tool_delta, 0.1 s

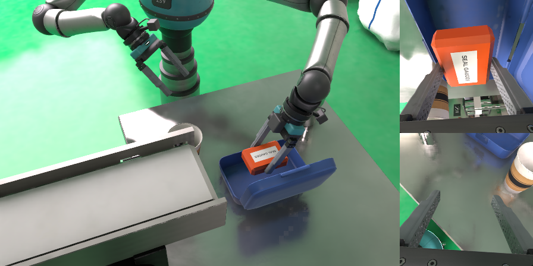R -68 755 826, 65 66 -37, -50 0 -87, 80. L 154 806 604, -39 91 -15, 34 -1 -94, 70. Camera 883, 0 76 65, 100 0 0

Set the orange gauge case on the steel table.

R500500500 L498497494500500500496
